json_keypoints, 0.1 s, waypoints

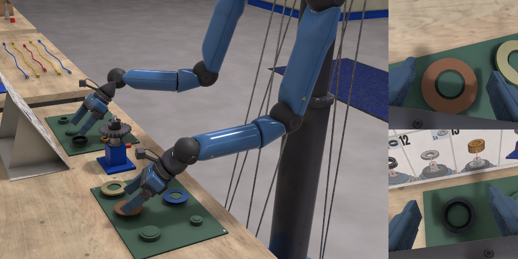R 610 -384 76, 69 -2 -72, -2 -100 0, 90. L 621 105 45, 64 -34 -69, -46 -89 0, 94. Base. Camera 1062 1208 782, -46 -79 -40, -87 49 3
{"right": {"points": [526.9, -381.9, 163.1, 611.1, -328.9, 76.4, 608.4, -438.8, 76.4]}, "left": {"points": [543.4, 145.3, 127.7, 594.4, 54.6, 45.4, 647.1, 155.2, 45.4]}, "base": [0.0, 0.0, 0.000]}

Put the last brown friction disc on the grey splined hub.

{"right": {"points": [527.3, -382.4, 163.6, 610.7, -329.0, 76.4, 608.7, -438.9, 76.4]}, "left": {"points": [542.8, 145.0, 114.7, 593.9, 54.2, 32.4, 646.4, 154.9, 32.4]}, "base": [-0.1, -0.4, 0.000]}
